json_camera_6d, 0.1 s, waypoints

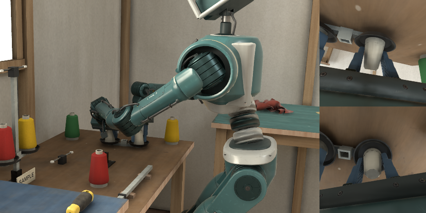R -87 135 1884, -4 98 19, 97 -1 24, 40. L -209 118 1903, 10 57 81, -98 -7 16, 38. Base. Camera 550, 4 -98 -20
{"right": {"position": [-0.087, 0.135, 1.884], "rotation": [-0.238, -0.193, 0.952, 0.971, -0.008, 0.241], "gripper": 0.040}, "left": {"position": [-0.209, 0.118, 1.903], "rotation": [-0.148, 0.817, -0.557, -0.984, -0.067, 0.163], "gripper": 0.038}, "base": [0.000, 0.000, 0.000]}

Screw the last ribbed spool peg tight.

{"right": {"position": [-0.087, 0.135, 1.883], "rotation": [0.087, -0.187, 0.979, 0.995, 0.058, -0.077], "gripper": 0.030}, "left": {"position": [-0.207, 0.119, 1.903], "rotation": [-0.144, 0.817, -0.558, -0.985, -0.064, 0.161], "gripper": 0.001}, "base": [0.000, 0.000, 0.000]}
